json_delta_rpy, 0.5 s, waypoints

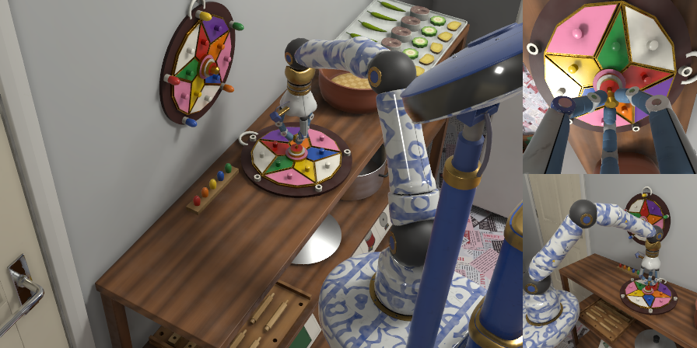R 531 -196 921, -1 1 -100, 87 -50 -1, 13, tips 0 -12 146, 14 7 146, -13 8 145. Base. Camera -392 997 2179, 48 -55 -68, -75 -66 0

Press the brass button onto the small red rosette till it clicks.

{"arm": {"position": {"x": -3.4, "y": 0.7, "z": -17.1}, "rotation": {"roll": 0.0, "pitch": -0.6, "yaw": 0.0}, "grip": 0.00, "thumb": {"thumb_x": 0.0, "thumb_y": 8.4, "thumb_z": -4.5}, "index": {"index_x": -12.3, "index_y": -6.7, "index_z": -6.9}, "middle": {"middle_x": 11.7, "middle_y": -6.9, "middle_z": -6.3}}, "base": {"forward": -0.1, "left": 0.1, "turn_left": 0.0}}
